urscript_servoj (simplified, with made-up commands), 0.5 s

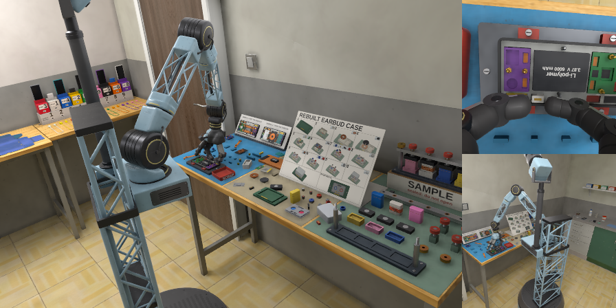R joints -25 41 19 115 -9 33 -56, 452 386 28, -19 1 -98, -24 97 6, 14, tips 0 -21 157, 30 116 164, 0 16 160, -30 116 164. Torso joints 556. Camera -138 -1312 851, 34 85 -41, 90 -42 -12
servoj([-0.4356, 0.7240, 0.3374, 2.0113, -0.1570, 0.5788, -0.9742])
rq_move(231)
set_thumb([0.000, -0.021, 0.157])
set_index([0.030, 0.116, 0.164])
set_middle([0.000, 0.016, 0.160])
set_ring([-0.030, 0.116, 0.164])
set_torso([0.556])

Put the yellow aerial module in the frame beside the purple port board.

servoj([-0.3835, 0.6984, 0.3253, 1.9210, -0.1617, 0.6556, -0.9939])
rq_move(237)
set_thumb([0.000, -0.019, 0.157])
set_index([0.030, 0.125, 0.157])
set_ring([-0.030, 0.125, 0.157])
